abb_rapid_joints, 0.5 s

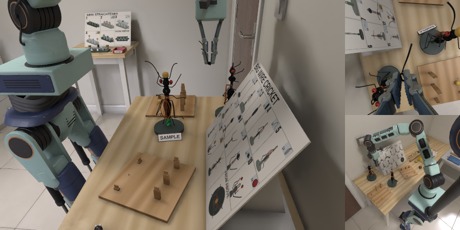R joints 23 48 57 91 -50 71 -45, 552 90 251, 0 -14 -99, -100 -3 0, 8. Torso joints 427. Base. Camera 532 -727 489, -12 86 -49, 99 12 -5
MoveAbsJ [23.3,47.9,57.5,90.9,-49.6,71.3,-45.4], vmax, fine, tool0;
g_MoveTo 8.3;
Set_torso [426.6];
Set_base [0.0,0.0,0.0];

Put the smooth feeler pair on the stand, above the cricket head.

MoveAbsJ [14.4,51.9,55.9,80.9,-49.4,76.0,-38.5], vmax, fine, tool0;
g_MoveTo 0.0;
